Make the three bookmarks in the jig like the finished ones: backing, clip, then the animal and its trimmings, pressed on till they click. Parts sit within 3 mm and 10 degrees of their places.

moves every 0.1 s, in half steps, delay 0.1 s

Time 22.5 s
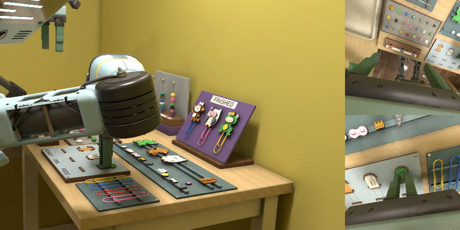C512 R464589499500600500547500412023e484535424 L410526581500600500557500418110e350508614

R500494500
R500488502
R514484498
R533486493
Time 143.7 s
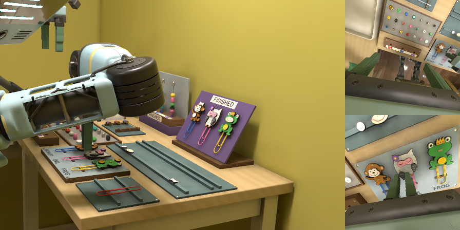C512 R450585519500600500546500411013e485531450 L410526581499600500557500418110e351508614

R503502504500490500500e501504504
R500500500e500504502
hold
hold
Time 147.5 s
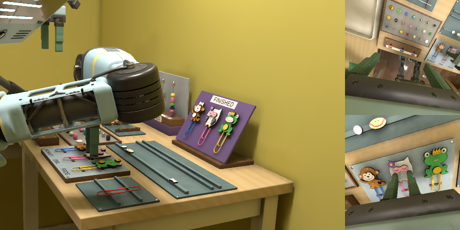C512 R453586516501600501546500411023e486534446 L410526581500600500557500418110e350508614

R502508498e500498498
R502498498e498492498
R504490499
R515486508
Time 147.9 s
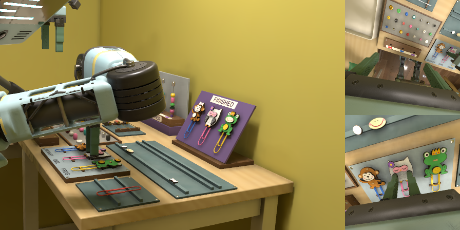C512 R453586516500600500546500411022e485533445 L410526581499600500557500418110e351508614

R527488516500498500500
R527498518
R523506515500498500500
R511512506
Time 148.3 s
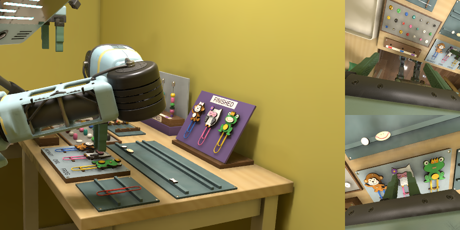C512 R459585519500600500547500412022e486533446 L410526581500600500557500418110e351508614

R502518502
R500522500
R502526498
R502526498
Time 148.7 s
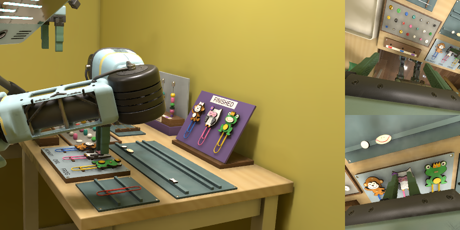C512 R459586519500600501547500412022e486535446 L410526581500600500557500418110e351508614

hold
hold
R500514500
R500500500e498494502
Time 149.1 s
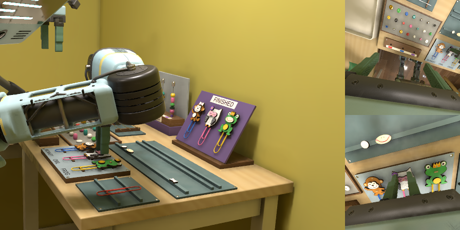C512 R459586519500600500547500412022e486535447 L410526581500600500557500418110e351508614

R500492500e496488503
R500486500
R500488500
hold
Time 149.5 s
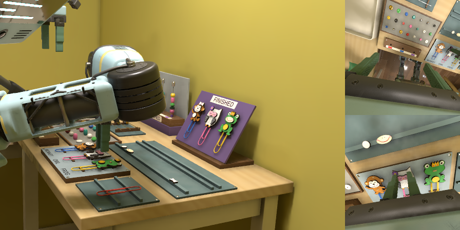C512 R459584519500600500547500412022e485533447 L410526581500600500557500418110e350508614

hold
hold
R465492481500504500509
R433488464500508500500
R433502464500508500500
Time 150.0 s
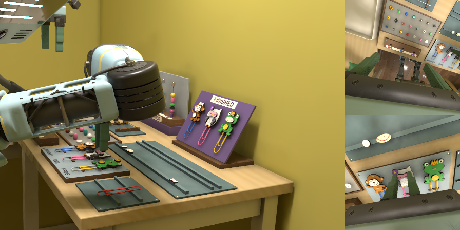C512 R452583515500600500545500410031e485531446 L410526581499600500557500418110e350508614

R449516474500506500500e498494500
R471516484500504500500e498494500
hold
hold
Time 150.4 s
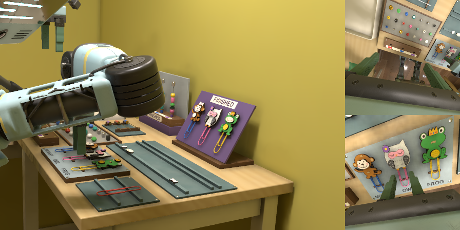C512 R445585512500600500542500409031e485530446 L410526581499600500557500418110e350508614

hold
R500512500
R500522500
R500520500
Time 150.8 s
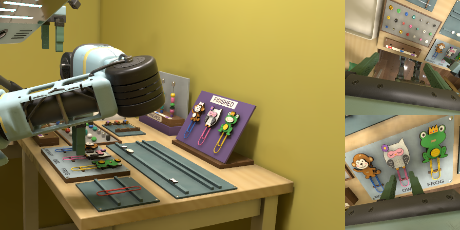C512 R445588512500600500542500409031e485532446 L410526581500600500557500418110e350508614

R500512500
R500506500
hold
hold
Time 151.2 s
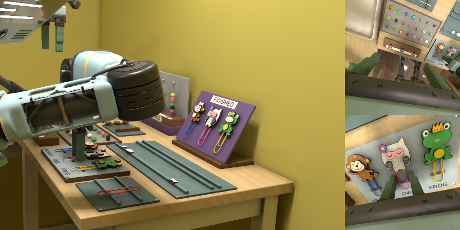C512 R445589512500600500542500409031e485533446 L410526581500600500557500418110e350508614

R500500500500500500487
hold
hold
hold
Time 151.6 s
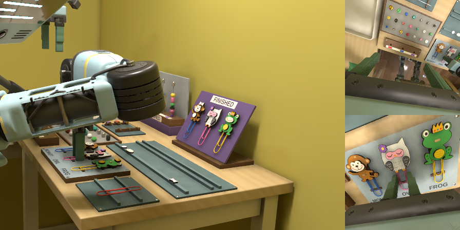C512 R445589512500600500542500409022e485533446 L410526581499600500557500418110e350508614

hold
R500500498500494500500
R501500494500488500500
R501500496500490500500
hold
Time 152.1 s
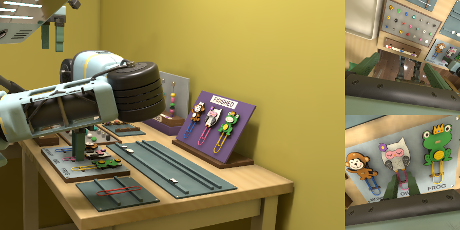C512 R445589511500600500547500412022e486533445 L410526581499600500557500418110e350508614

hold
R500500500500500500510
R500500500500500500509
hold
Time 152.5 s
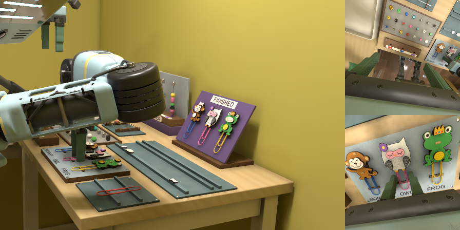C512 R445589511500600500547500412031e486533445 L410526581499600500557500418110e350508614

hold
R500498500
R500484500
R502470502
R512472510
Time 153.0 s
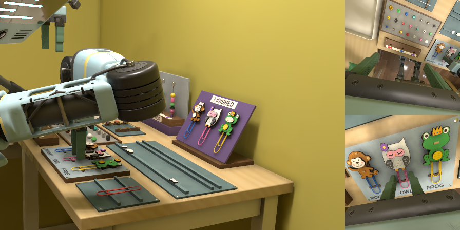C512 R445585511500600500547500412031e485532445 L410526581500600500557500418110e350508614

R530482521
R555490540e498498512
R576496557e499502520
R583500563e499506531
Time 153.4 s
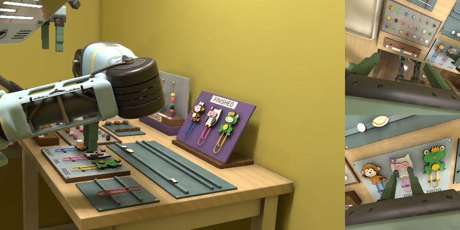C512 R458583521500600500547500412031e485532448 L410526581499600500557500418110e350508614

R583504563
R574508555
R562512545
R544514531
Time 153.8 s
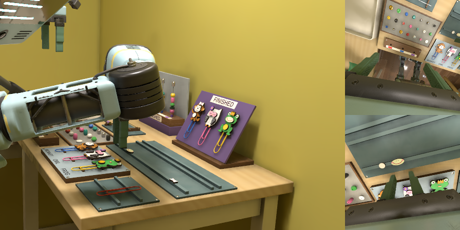C512 R472585531500600500547500412031e485534455 L410526581499600500557500418110e351508614

R526514520500498500500
R512510510
hold
hold
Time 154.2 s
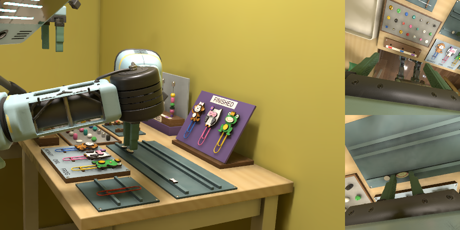C512 R476587534499600499548500412031e485536457 L410526581499600500557500418110e351508614

hold
R500500500500500500508
hold
hold
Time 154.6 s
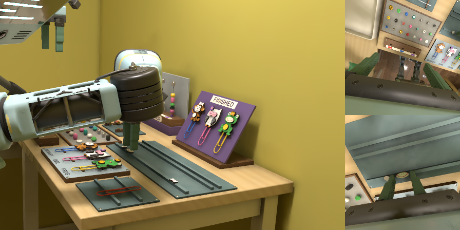C512 R476587534499600500548500412039e485536457 L410526581499600500557500418110e351508614

hold
R500504500
R500510500
R500514500502500498500
R500512500
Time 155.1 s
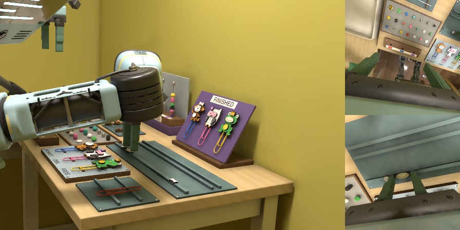C512 R476589534500600500548500412039e485537457 L410526581499600500557500418110e351508614

R500508500500500500500
hold
hold
R500500500
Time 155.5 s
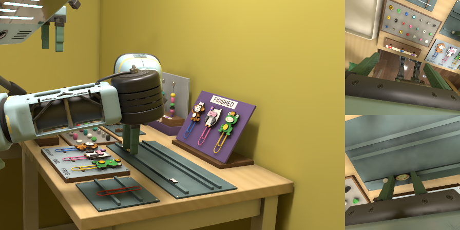C512 R476590534500600500548500412039e485537457 L410526581500600500557500418110e351508614

hold
R500500500500500500490
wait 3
R500494500
R500484500
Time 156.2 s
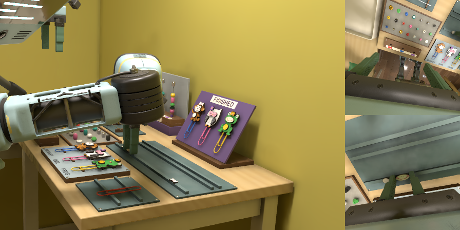C512 R476590534500600500548500412033e485537457 L410526581499600500557500418110e351508614

R499478492
R494480479
R489484455e503486457
R482486428
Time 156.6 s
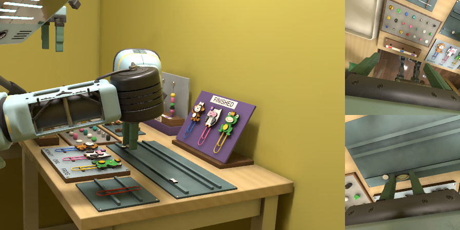C512 R474585529500600500548500412033e485535452 L410526581499600500557500418110e350508614

R478488412
R475492407
R478496414
R482500426
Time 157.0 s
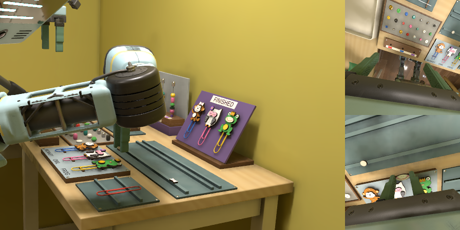C512 R470583512500600501548500412033e486535434 L410526581500600500557500418110e350508614

R487506443e494504448
R490512465e494498464
R493510483e497502484
R497504492
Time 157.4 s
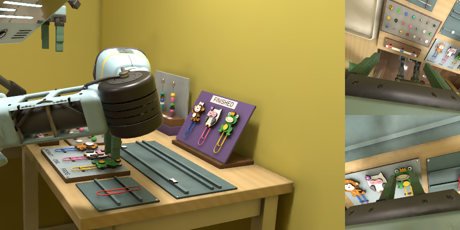C512 R467585501500600500548500412033e484536426 L410526581500600500557500418110e350508614

hold
hold
hold
R502506502
R502510502
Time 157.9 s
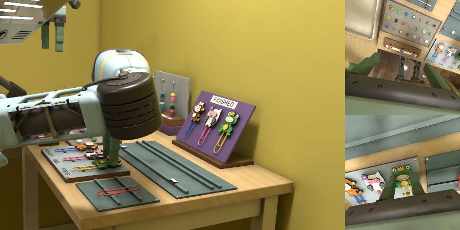C512 R467585501500600500548500412033e484536426 L410526581500600500557500418110e350508614

R502510500
R500508500
hold
R500502500
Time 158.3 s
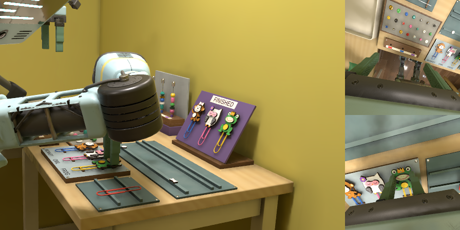C512 R467587501500600500548500412033e485537426 L410526581499600500557500418110e351508614

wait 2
R500502500500500500510
R500502500500500500504
R500496500
R500484500
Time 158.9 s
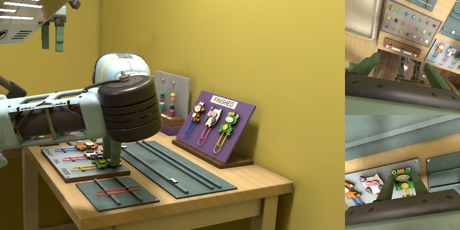C512 R467587501500600500548500412037e485537426 L410526581499600500557500418110e351508614

R500482500500520500500
R500490500500554500500
R500498500500578500500e496484499
R500500500500586500500
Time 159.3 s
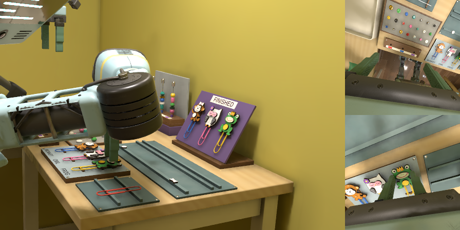C512 R467584501500600500515500401037e484535426 L410526581499600500557500418110e351508614

R500500500500586500500
R500500500500586500500
R500500500500586500500e497488496
R500500500502586500500
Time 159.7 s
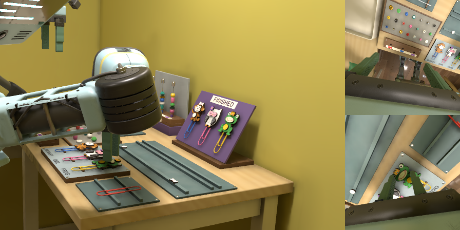C512 R467584501500600499460500408037e484533426 L410526581499600500557500418110e351508614

R500500500502570500500
R500500500500546502500
R498500500500532502500
R496502499500530500500
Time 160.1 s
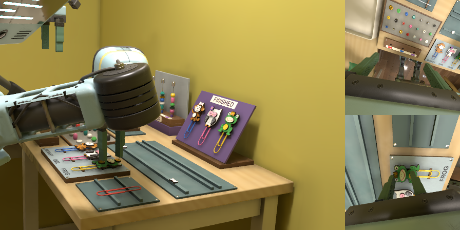C512 R467584501500600500424500436037e483532425 L410526581499600500557500418110e351508614

R495502497500528500500e498494498
R498502498500522500500
R500502500500514500500
R500502500500506500500
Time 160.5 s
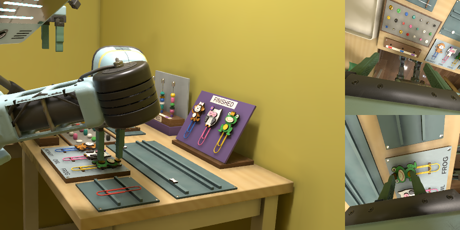C512 R466585500500600500412500452037e483531425 L410526581500600500557500418110e350508614

hold
hold
R500498500500500500495
hold
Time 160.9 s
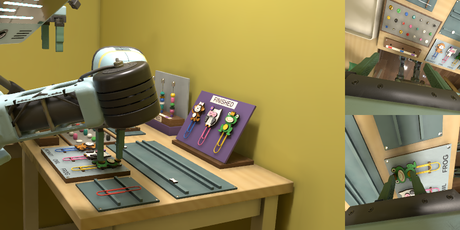C512 R466585500500600500412500453032e483531425 L410526581499600500557500418110e350508614

hold
R500502500
R500508500
R500516498
R502524498
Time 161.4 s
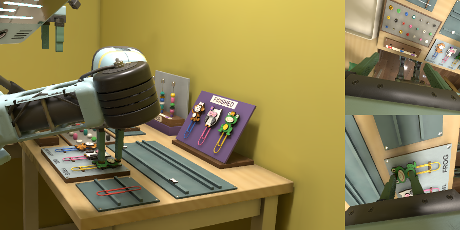C512 R466586500500600500412500453032e483532425 L410526581500600500557500418110e350508614

R502530498
R502532498
hold
hold
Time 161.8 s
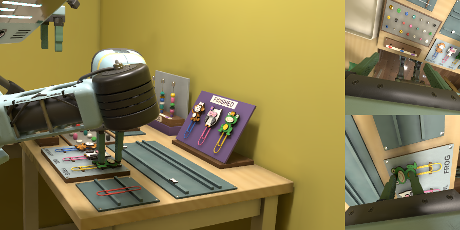C512 R466586500501600501412501453032e483532425 L410526581500600500557500418110e350508614

R502536498
R501540496
hold
hold
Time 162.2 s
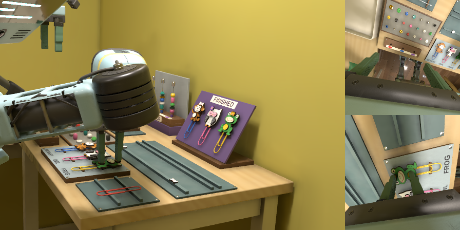C512 R466586500500600501412501453032e483533425 L410526581500600500557500418110e350508614

R501528496
R501518496e500500498
R501504496e497492496
R499490496
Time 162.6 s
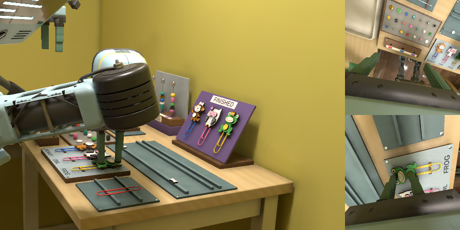C512 R466586500500600500412500453032e483532424 L410527582499600500557500418110e351508614

R491486493
R480490491
R480498491
R485504492
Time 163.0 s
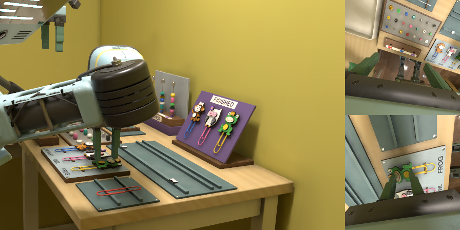C512 R463584498500600500412500453032e483531424 L410526581500600500557500418110e351508614

R493510495
R498518498
R500524500
R500528500
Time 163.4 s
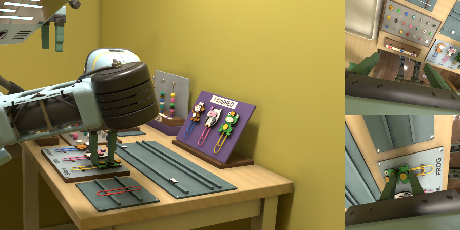C512 R462586498501600500412501453032e483532423 L410526581500600500557500418110e351508614

R500528498
hold
hold
hold
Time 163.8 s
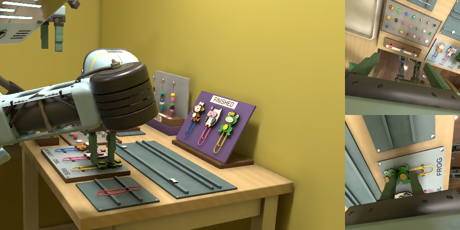C512 R462586498502600501412503453032e483532423 L410526581500600500557500418110e350508614

R500514500
R500500500
R500490500
R500484500
R498488500
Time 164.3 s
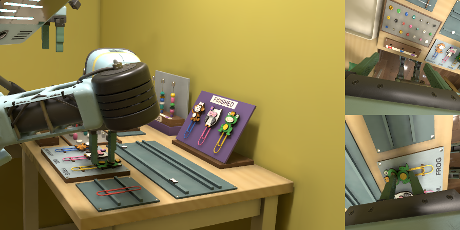C512 R462585498500600500412500453032e483531423 L410526581499600500557500418110e351508614

hold
hold
hold
R508496497500490500497e497494494
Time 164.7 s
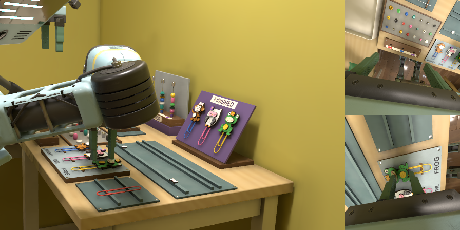C512 R462584498500600500412500452030e483531423 L410526581500600500557500418110e351508614

R515494495500480500500
R527494490500472500500
R534498486500466500500
R540498485500462500500
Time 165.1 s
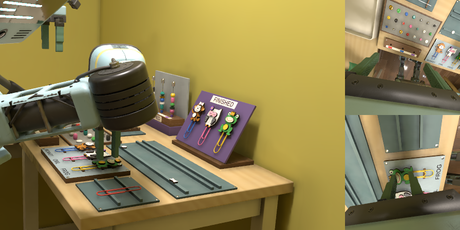C512 R467583496500600500423500436029e482532420 L410526581500600500557500418110e350508614

R540498483500462500500
R540498483500462498500
R540500485500462498500
R540500485500462500500
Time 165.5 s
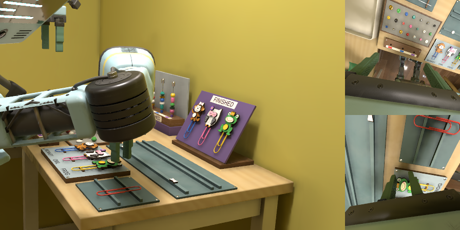C512 R476583492500600500445500417029e481535416 L410526581500600500557500418110e350508614

R540500485500462500500e495506485
R540502483500464498500e493500485
R540502483500464498500e496506487
R538502486500462500500
